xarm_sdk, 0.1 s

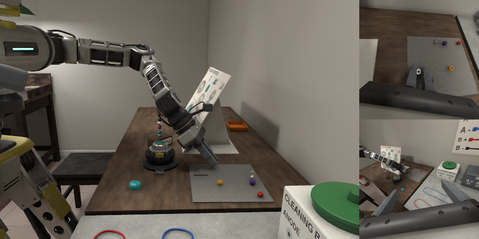R 322 -337 313, 65 65 -38, 73 -68 9, 110. L 584 92 30, 64 -10 -77, -15 -99 0, 12. Base. Camera 544 -606 346, -8 96 -27, 100 8 0
right.set_servo_cartesian([321.6, -336.5, 313.2, 167.2, -66.8, 58.7])
right.set_gripper_position(850)
left.set_servo_cartesian([584.0, 91.7, 30.4, -179.7, -40.0, -8.9])
left.set_gripper_position(95)
base.move(0.0, 0.0, 0.0)

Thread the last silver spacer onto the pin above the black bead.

right.set_servo_cartesian([321.3, -336.5, 313.3, 167.1, -66.9, 58.8])
left.set_servo_cartesian([571.2, 100.5, 73.4, -179.7, -40.0, -7.9])
left.set_gripper_position(58)
base.move(-0.2, 0.0, 0.0)
